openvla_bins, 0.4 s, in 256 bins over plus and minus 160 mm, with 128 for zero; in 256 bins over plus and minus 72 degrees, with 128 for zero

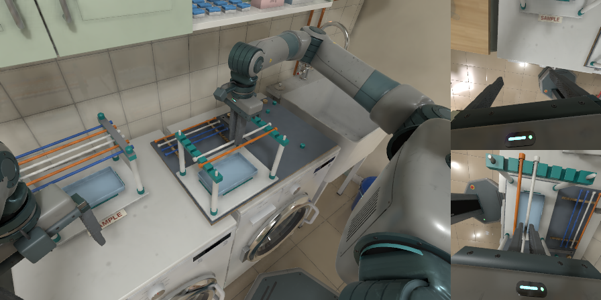R 33 -36 778, -7 71 70, -60 -59 54, 16. L -286 210 433, -7 71 70, 57 -55 61, 128. Base. Camera 736, 7 -71 -70

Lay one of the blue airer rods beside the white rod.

112 102 149 129 127 128 41 128 128 128 128 128 128 255 128 128 128
